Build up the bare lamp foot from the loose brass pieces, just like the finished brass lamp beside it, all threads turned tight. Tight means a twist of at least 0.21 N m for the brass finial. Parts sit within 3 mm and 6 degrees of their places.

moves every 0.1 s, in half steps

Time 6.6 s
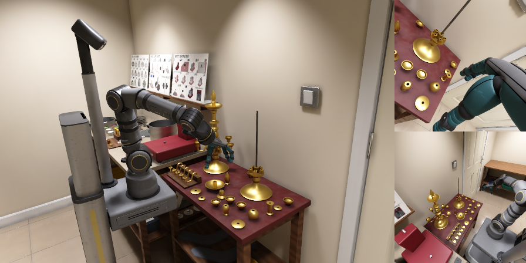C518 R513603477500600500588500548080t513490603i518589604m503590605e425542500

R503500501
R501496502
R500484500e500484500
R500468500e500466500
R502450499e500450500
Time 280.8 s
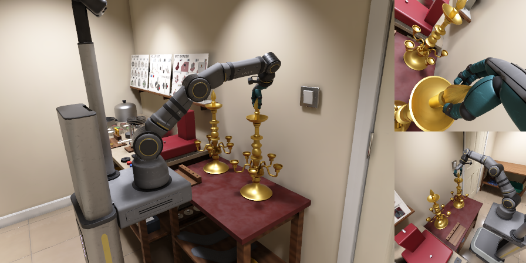C518 R562565540500600500487500599034t513516604i520563605m506563605e497535490

R499500498
hold
hold
Rt500502500i500498500m500498500
Rt500508500i500493500m500493500
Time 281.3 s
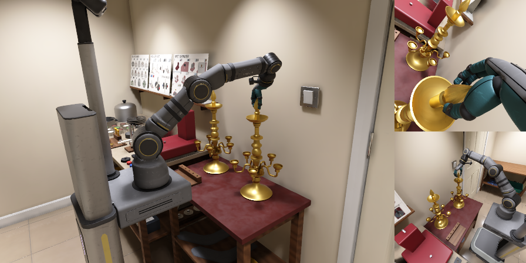C518 R562565540500600500485500599032t513517604i520562605m506562605e497536490

R500498500500502500500t500504501i500496501m500497501
Rt500505500i500499500m500499500
R500498500500506500500t500510498i500497499m499497499
R502500499500510500500t501515496i499494498m499494498
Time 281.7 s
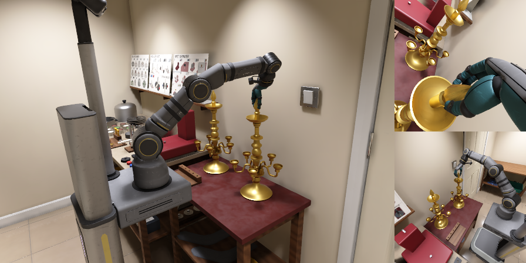C518 R562565540500600500488500599024t513521604i520558605m505558605e497535490

R500500500500520500500
R500500500500532500500t501516496i499492499m500493498
R500500500500560500500
R500500500500588500500i499492498
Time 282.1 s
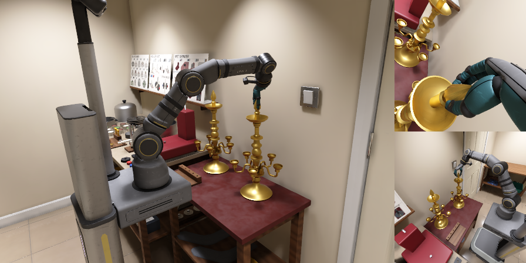C518 R562565540500600500513500599023t512522604i520557605m505557605e491529488

R500500500500610500500i499493498
R502500499500620500500
R502500499500624500500
R502500499500624500500
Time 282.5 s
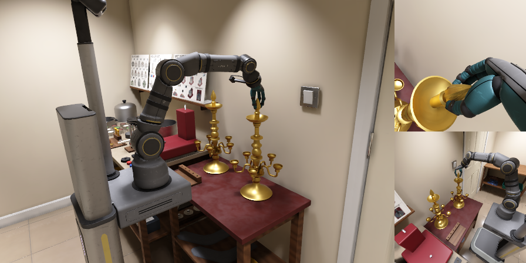C518 R562565540499600500577501564023t512522604i520557605m505557605e474519488

R502500499499624498500
R502500499499624498500
R502500499499626498500t503515496
R502500499497626499500
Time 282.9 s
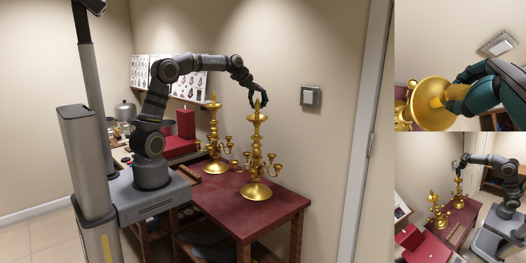C518 R562565540499600501600501493023t512522604i520557605m505557605e469519495

R502500499497622499500
R502500499497614499500
R502500499497594499500
R502500499497570499500
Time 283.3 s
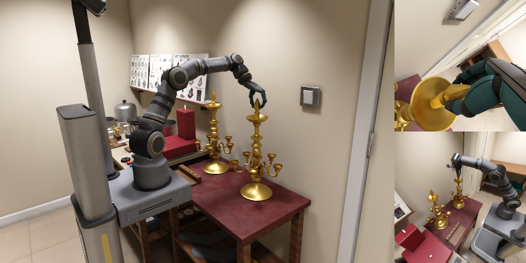C518 R562565540500600501575500433023t512522604i520557605m505557605e476528508

R502500499497540499500
R502500499498518501500
hold
hold
